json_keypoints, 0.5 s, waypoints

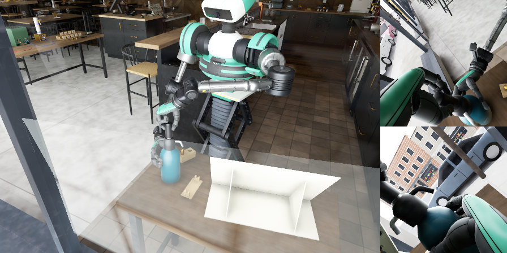R 520 78 126, 10 99 0, 99 -10 0, 85, tips 16 -9 124, 21 92 125, 4 92 125, -13 91 122, -28 91 109. L 516 82 278, 0 0 -100, -22 98 0, 19, tips 17 -29 124, 24 -62 124, 5 -65 125, -10 -40 59, -21 -40 54. Base. Camera 1124 704 802, -66 -55 -52, -65 76 2
{"right": {"points": [507.8, -41.5, 126.0, 468.0, 83.3, 125.7, 572.8, 72.3, 125.6], "thumb": [15.8, -8.5, 124.2], "index": [20.7, 91.7, 125.4], "middle": [3.7, 92.1, 125.2], "ring": [-12.5, 91.5, 122.0], "little": [-27.9, 90.6, 108.8]}, "left": {"points": [516.2, 82.0, 398.0, 512.2, 101.7, 278.1, 520.8, 63.2, 278.0], "thumb": [17.2, -29.4, 124.2], "index": [23.7, -62.5, 124.3], "middle": [5.4, -65.2, 125.5], "ring": [-9.5, -40.1, 59.4], "little": [-21.0, -39.7, 53.6]}, "base": [0.0, 0.0, 0.000]}

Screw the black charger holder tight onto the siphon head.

{"right": {"points": [508.1, -41.4, 126.4, 474.5, 82.6, 125.7, 565.4, 73.5, 125.7], "thumb": [16.1, 3.2, 126.9], "index": [20.6, 82.0, 125.8], "middle": [3.7, 87.9, 125.0], "ring": [-12.9, 87.9, 121.8], "little": [-28.1, 90.5, 108.7]}, "left": {"points": [516.3, 81.6, 398.6, 526.1, 89.0, 278.6, 506.9, 73.4, 278.6], "thumb": [14.2, -46.5, 119.2], "index": [22.7, -56.5, 123.3], "middle": [5.4, -54.8, 121.5], "ring": [-10.5, -41.9, 55.9], "little": [-21.1, -40.9, 51.5]}, "base": [0.1, -0.1, 0.000]}
